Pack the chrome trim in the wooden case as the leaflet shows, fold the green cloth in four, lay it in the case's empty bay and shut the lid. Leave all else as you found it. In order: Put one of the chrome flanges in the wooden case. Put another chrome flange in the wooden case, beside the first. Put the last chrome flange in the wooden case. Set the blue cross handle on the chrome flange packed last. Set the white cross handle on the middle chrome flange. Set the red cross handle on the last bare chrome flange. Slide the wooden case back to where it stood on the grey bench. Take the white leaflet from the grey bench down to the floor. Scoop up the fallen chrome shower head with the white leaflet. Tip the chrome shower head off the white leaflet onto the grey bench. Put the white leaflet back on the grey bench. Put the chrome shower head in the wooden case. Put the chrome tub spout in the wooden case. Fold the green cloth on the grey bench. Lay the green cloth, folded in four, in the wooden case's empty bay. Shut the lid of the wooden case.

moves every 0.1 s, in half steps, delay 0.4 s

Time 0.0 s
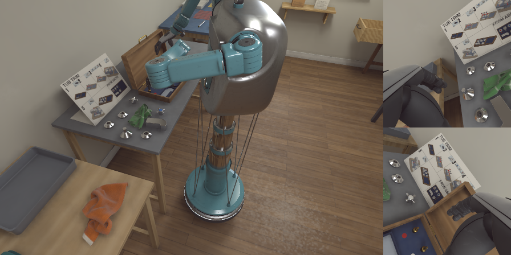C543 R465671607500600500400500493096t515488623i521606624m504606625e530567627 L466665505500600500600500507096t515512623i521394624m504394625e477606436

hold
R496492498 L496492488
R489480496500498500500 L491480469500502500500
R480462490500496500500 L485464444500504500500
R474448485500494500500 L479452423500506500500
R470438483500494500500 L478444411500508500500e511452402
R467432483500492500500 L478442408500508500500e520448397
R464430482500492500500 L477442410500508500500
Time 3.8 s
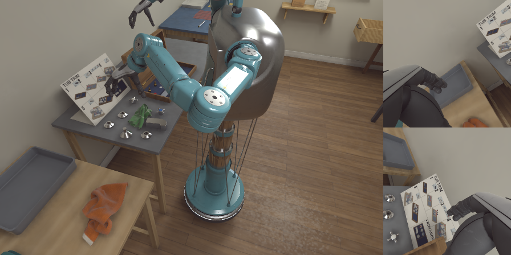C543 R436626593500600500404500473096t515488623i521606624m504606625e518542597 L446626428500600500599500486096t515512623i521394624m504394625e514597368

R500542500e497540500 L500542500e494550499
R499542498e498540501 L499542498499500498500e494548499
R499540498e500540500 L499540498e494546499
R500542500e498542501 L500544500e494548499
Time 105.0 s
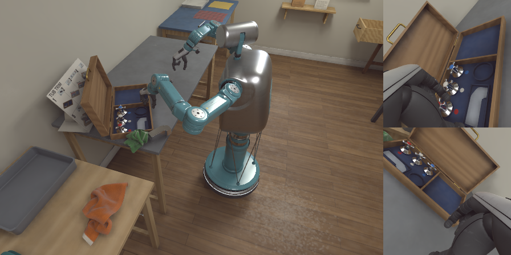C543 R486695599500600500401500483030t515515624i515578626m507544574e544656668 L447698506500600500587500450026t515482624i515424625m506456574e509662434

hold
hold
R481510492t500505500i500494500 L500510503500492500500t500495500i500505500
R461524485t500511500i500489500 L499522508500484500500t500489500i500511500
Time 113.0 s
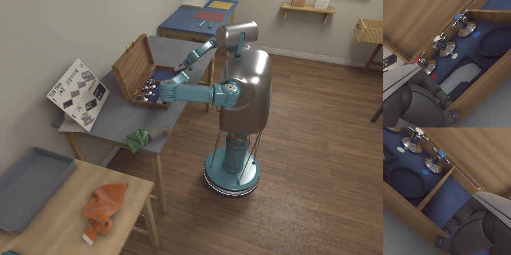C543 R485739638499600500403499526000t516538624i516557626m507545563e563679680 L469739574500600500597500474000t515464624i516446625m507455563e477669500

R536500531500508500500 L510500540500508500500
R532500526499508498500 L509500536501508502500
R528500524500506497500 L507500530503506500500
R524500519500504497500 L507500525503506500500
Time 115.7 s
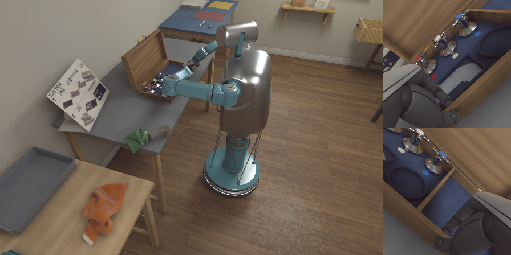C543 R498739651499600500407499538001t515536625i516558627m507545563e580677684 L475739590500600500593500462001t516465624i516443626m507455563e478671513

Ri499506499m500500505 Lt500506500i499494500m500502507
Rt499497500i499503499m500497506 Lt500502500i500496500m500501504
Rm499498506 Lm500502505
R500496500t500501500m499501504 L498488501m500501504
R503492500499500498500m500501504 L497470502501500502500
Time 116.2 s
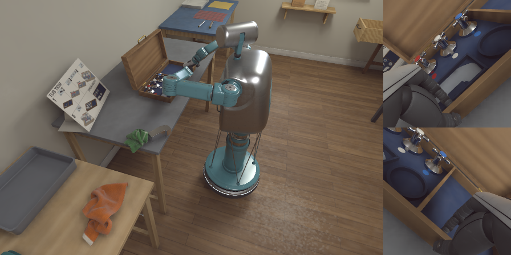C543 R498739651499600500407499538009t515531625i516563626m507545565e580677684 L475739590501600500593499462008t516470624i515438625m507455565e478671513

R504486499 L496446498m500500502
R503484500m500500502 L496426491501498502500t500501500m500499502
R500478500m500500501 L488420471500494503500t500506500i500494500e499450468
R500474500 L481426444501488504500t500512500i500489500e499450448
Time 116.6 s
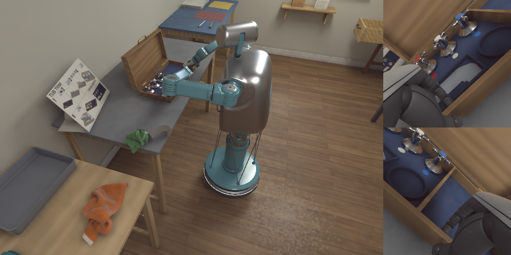C543 R498739651499600500407499538010t515529625i515565625m506544571e581677684 L475738590500600500593500462009t516471624i515435626m507458571e478669512

R500470500 L473436425502484506500t500516500i500484500m499499501e498460431
R500468500 L472442416503482508500t500515500i500486500e502466426
R500466500 L469446416502482509500e505468424
R502462499 L469446416500482507500e509472423
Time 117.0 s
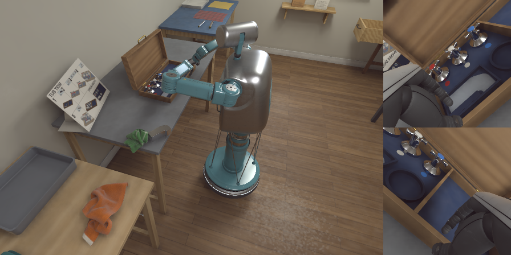C543 R499735651500600500407500538010t515529625i515565625m506544574e581675685 L473723586498600501594502465014t516474624i516432626m507457573e478660505

R504460499502498499500t500494500i500506500 L470448415500482507500e513478425
R506458498502494499500t500488500i500511500 L472448416500482507500e517476427
R509460498500492500500t500484500i500516500 L472450416500482507500
R512462499499492498500t500485500i500514500 L469448416499482508500
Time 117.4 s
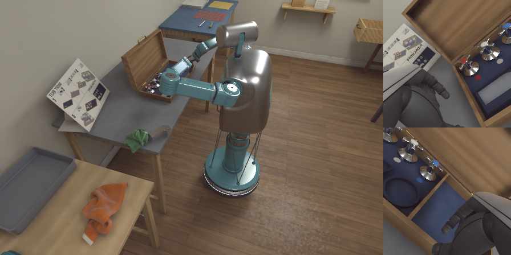C543 R499728651500600500407500538010t515529625i515565625m507544574e582673685 L466711569492600502597508477038t515490624i515417626m506456574e479654489

R513460498500490500500i500509500 L469446416499484508500
R513460498500490500500 L469446416499482508500
R513462498500490500500 L472448416499482508500e535486436
R513462498499490498500 L470448417499482508500
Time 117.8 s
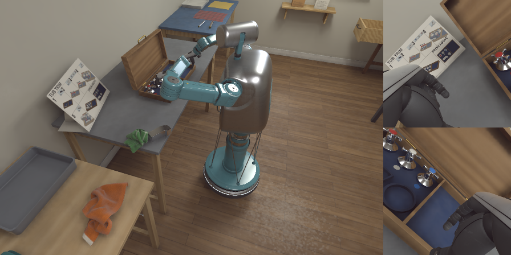C543 R501720651500600500406500534029t515516625i515578625m507544574e585671685 L460700551487599502599513490039t515491624i515416626m506456574e483650473

R513462498499490498500 L470448417499482508500
R513460498500490500500 L469446416499482508500
R513464498500490500500 L469446416499482508500
R512466499502490499500 L469448416499482508500
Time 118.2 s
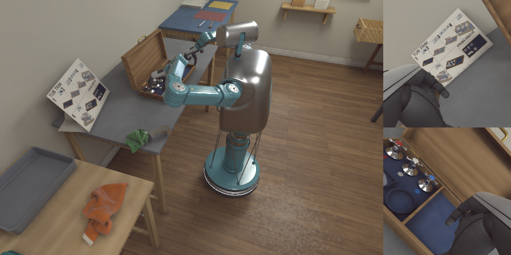C543 R504711650500600500404500527040t515509625i515584625m507544574e588669685 L453688533481598500598519502039t515491624i515416626m506456574e490648459

R510470500500492497500 L470448417499482508500e532500463
R507476500499494498500 L470448417496482508500
R507480500500496500500 L476454428496484508500
R504484499500496500500 L479466443498488507500
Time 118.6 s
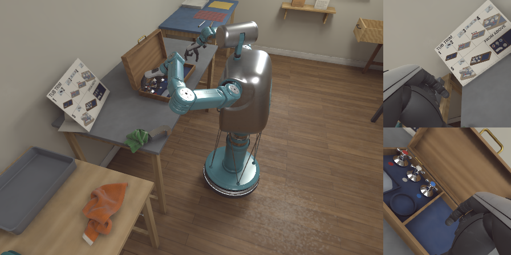C543 R506703649500600500402500519040t515509625i515584625m507544574e591668685 L447677515475597497596525515039t515491624i515416626m506456574e497649448

R502490499 L486478465498492504500
R500496500 L494490485
hold
hold
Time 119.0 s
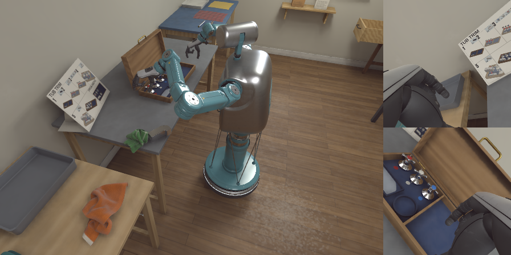C543 R508698649501600500401501515040t515509625i515584625m507544574e592667685 L441667499471595492592531526039t515491624i515416626m506456574e502650443

hold
hold
hold
L500502503
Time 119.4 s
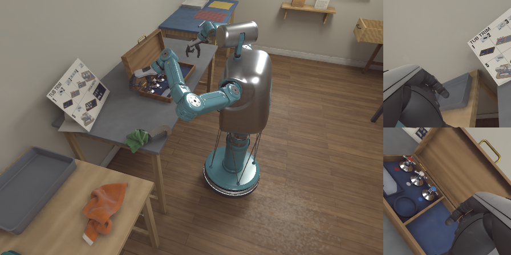C543 R508697649501600500401501514040t515509625i515584625m507544574e592667685 L439665496470595490591532528039t515491624i515416626m506456574e503650442

hold
L500502503
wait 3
B502501496
B508505486
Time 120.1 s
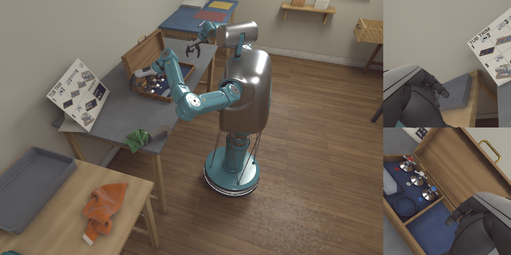C543 R508697649501600500401501514040t515509625i515584625m507544574e592667685 L439665496470595490591532528039t515491624i515416626m506456574e502650442

B516511472
B524517458
B530522446
B535525437
B539526432
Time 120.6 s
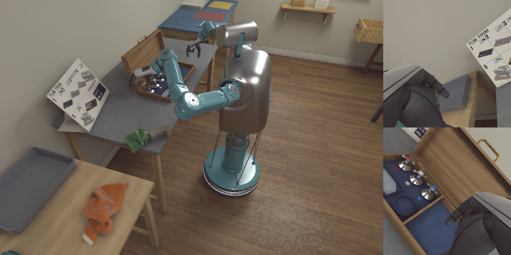C543 R509697651501600500401501517040t515509625i515584625m507544574e594667684 L436665500469595491591532525039t515491624i515416626m506456574e494650445

B541526430
B540526430
B538525434
B533522441
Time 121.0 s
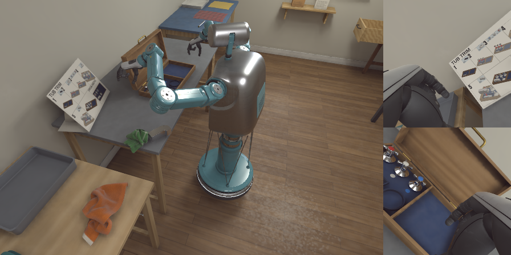C543 R512697659501600500406501534040t515509625i515584625m507544574e602667676 L414665523468595497594532509039t515491624i515416626m506456574e459650461

B527518451
B520514464
B512509478
hold
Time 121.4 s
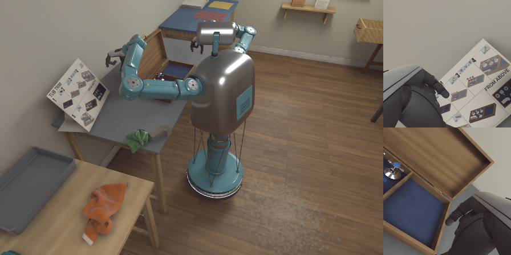C543 R517697669501600500415501553040t515509625i515584625m507544574e608667667 L392665557469595503594532489039t515491624i515416626m506456574e425650485

hold
hold
hold
hold
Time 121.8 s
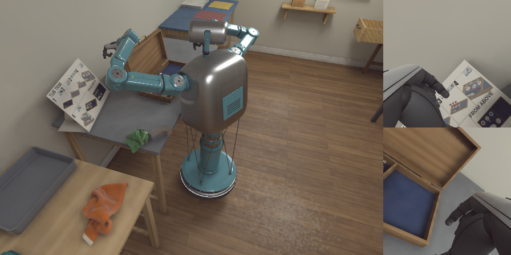C543 R520698673501600499421501561040t515509625i515584625m507544574e611667663 L385665574469595506593531480039t515491624i515416626m506456574e414650496

hold
hold
Li500499500
Lt500503500i500496500m500500505
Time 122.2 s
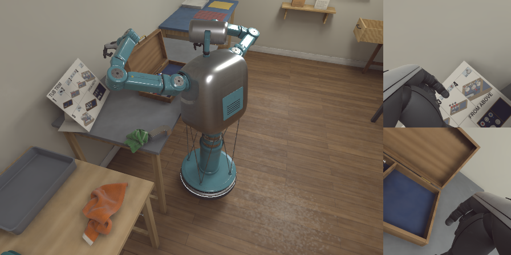C543 R521697673501600499421501561040t515509625i515584625m507544574e611667663 L386665573469595506593532480039t515491624i515416626m506456574e415650495

Lt499509501i502489501m499496523
Lt500516500i504484500m498474544
Lt500517499i504486499m499449544
Lt500512498i503490498m500443526
Lm499466506
Lm500482499
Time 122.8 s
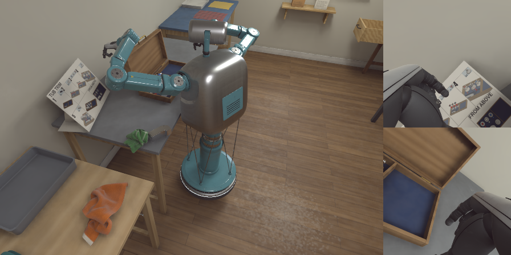C543 R521697673501600499421501561040t515509625i515584625m507544574e611667663 L386665573469595506593532480050t515497625i517407627m505456590e414650495

Li501499500
Lt500497501i501507501m500504500
Lt500491501i500513501m500512500
Lt500489501i500512501m500512500
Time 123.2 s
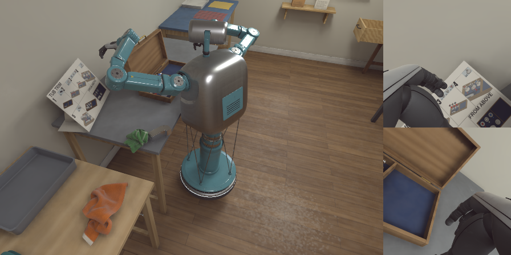C543 R521697673501600499421501561040t515509625i515584625m507544574e611667663 L386665573469595506593532480096t515512623i520395624m504399626e414650495

Lt500488500i500507499m500512500
Lt500489500i500507499m500512500
Lt500488500i500510500m500512500
Lt500489500i500511500m500505500
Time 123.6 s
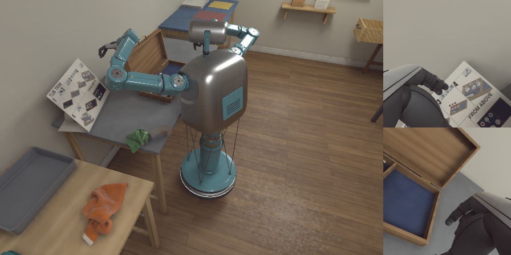C543 R521697673501600499421501561040t515509625i515584625m507544574e611667663 L386665573469595506593532480086t515506624i521405627m504403625e414650495

Lt500496500i500504500m500504500
Lt500497500i500503500
Lt500498500i500502500
Lt501488499i500509499m500504499
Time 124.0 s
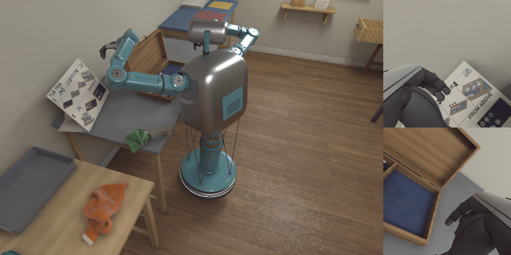C543 R521697673501600499421501561040t515509625i515584625m507544574e611667663 L386665573469595506593532480060t515492624i521416626m504418625e414650495

Lt500499500i500502500m500501500
L494500499t500501500i500498500
L477502492500498500500
L451504485500496497500i500498500
